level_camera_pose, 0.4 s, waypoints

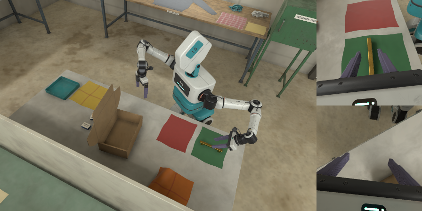R -48 1184 1171, 0 100 0, 48 0 -88, 128. L 488 1250 758, -61 74 27, 39 0 92, 55. Base. Camera 1327, 5 75 65, 100 -7 0
R488796543500600500548500412128 L622812439439574527539500592055 B500500500

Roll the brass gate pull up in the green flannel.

L615799435457590508519500598055
